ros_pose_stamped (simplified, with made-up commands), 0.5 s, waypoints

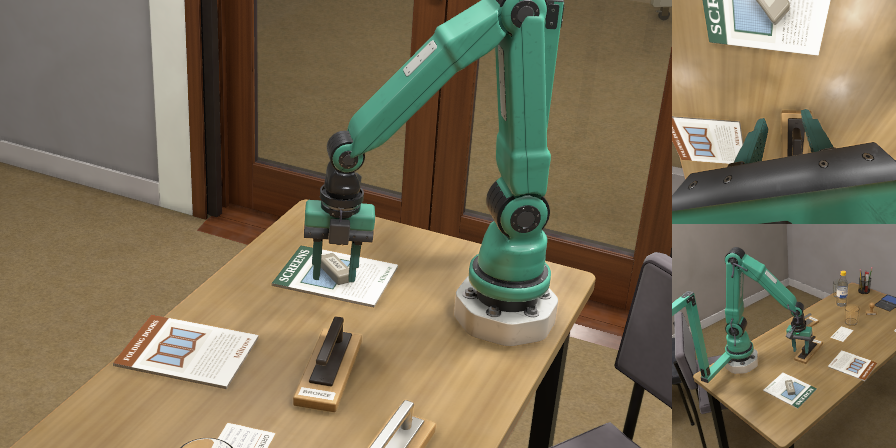R 288 87 110, 5 2 -100, -99 -15 -5, 47. Camera 79 1656 1070, 12 -87 -48, -99 -15 3
pose: {position: {x: 0.2883, y: 0.0867, z: 0.1101}, orientation: {x: -0.757, y: 0.652, z: -0.014, w: 0.022}}
gripper: {position: 0.0475}

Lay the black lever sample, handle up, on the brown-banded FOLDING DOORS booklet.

pose: {position: {x: 0.2738, y: 0.2059, z: 0.1088}, orientation: {x: -0.679, y: 0.734, z: -0.001, w: 0.008}}
